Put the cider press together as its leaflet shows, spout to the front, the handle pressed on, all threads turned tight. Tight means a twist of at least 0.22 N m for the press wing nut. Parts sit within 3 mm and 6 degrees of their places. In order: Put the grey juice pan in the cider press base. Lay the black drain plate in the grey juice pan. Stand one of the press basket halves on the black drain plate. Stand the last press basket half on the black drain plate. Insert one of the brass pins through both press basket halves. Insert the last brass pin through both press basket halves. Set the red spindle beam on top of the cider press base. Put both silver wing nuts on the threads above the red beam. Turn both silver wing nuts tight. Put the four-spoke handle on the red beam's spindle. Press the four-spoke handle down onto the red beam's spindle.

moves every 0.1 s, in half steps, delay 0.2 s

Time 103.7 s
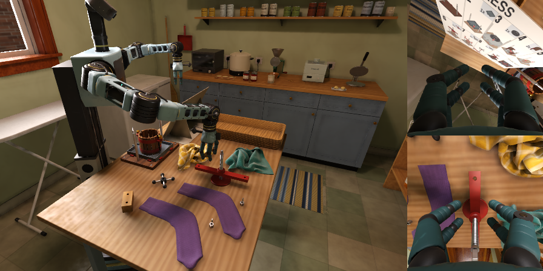C528 R507647483500600500538500592046t518469631i519531631m481531631r481469631e448570437 L456600635500600500510500401020t518518631i519482631m481482631r481518631e383553660

hold
hold
hold
hold
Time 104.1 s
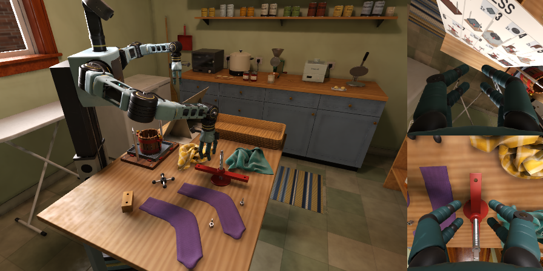C528 R507647483500600500538500592046t518469631i519531631m481531631r481469631e448570438 L456600635500600500510500401020t518518631i519482631m481482631r481518631e384553660

hold
hold
hold
hold
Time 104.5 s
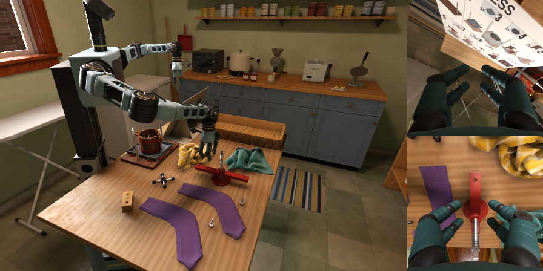C528 R506647483500600500538500592046t518469631i519531631m481531631r481469631e448570438 L456599635500600500510500401020t518518631i519482631m481482631r481518631e384553660

R503516499
R503532497
R507554494
R511570494
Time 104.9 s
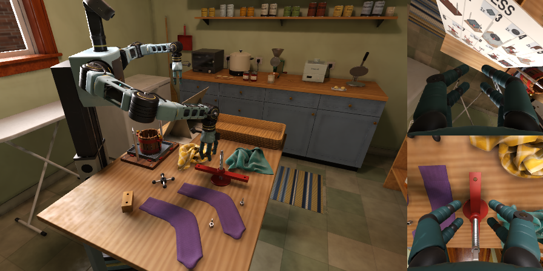C528 R507649483500600500538500592046t518469631i519531631m481531631r481469631e449571439 L456600635500600500510500401020t518518631i519482631m481482631r481518631e384553660

R514578493
R513578495
R513566495
R511556494
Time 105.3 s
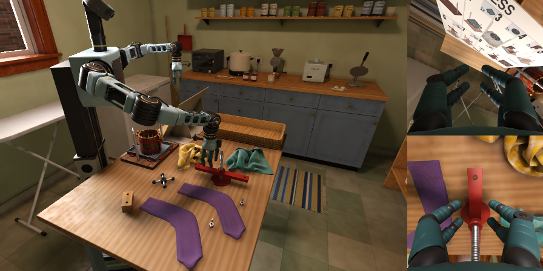C528 R509662482499600500538501592046t518469631i519531631m481531631r481469631e450576443 L456600635500600500510500401020t518518631i519482631m481482631r481518631e384553660

R509542493
R507532494
hold
hold
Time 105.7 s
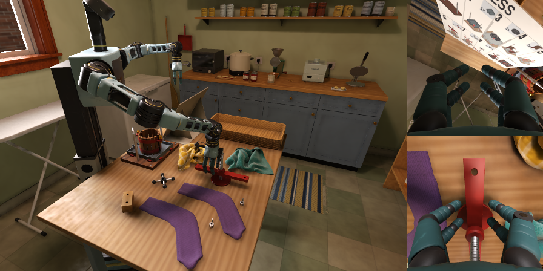C528 R511668482499600500538500592046t518469631i519531631m481531631r481469631e450580448 L456600635500600500510500401020t518518631i519482631m481482631r481518631e384553660

hold
R498500499t500505500i500495500m500495500r500504500
hold
Rm500495500r500504500
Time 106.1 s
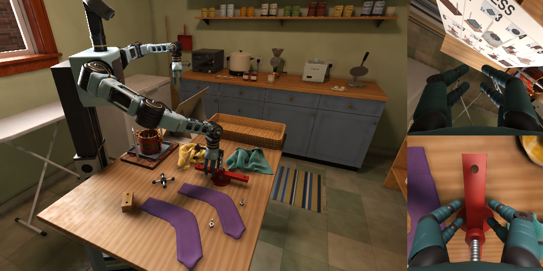C528 R511669481500600500538500592045t518470631i519530631m481530631r481470631e450581449 L456600635500600500510500401020t518518631i519482631m481482631r481518631e384553660

Rt500505500i500495500m500495500r500504500
Ri500495500m500495500r500504500
Rt500504500m500495500r500504500
Rt500504500i500496500m500495500r500504500
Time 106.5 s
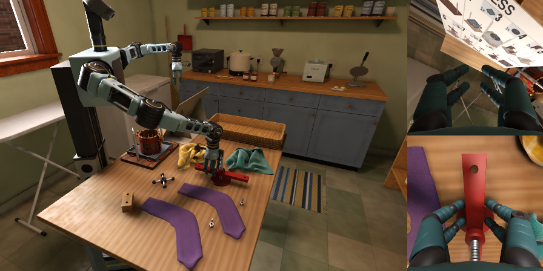C528 R511669482500600500538500592032t518476631i519524631m481524631r481474631e450581449 L456600635500600500510500401020t518518631i519482631m481482631r481518631e384553660

Rt500504500i500496500m500495500r500504500
Rt500499500i500496500m500499500r500504500
Rt500501500i500499500m500498499r500501500
Rt500516494i500477490m500475489r500523491
Rt500531484i500458473m500456472r500542474
Rt500539474i500449456m500448455r500551457
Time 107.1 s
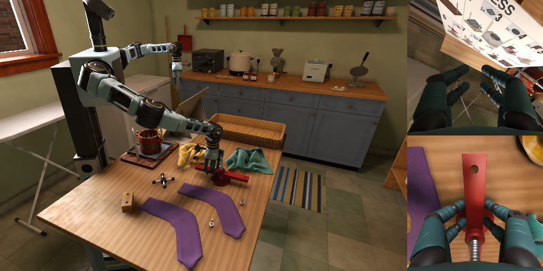C528 R511669482500600500538500592024t518479631i519520631m481520631r481479631e450581449 L456600635500600500510500401020t518518631i519482631m481482631r481518631e384553660

Rt500538476i500450457m500449456r500550458
Rt500537477
hold
hold
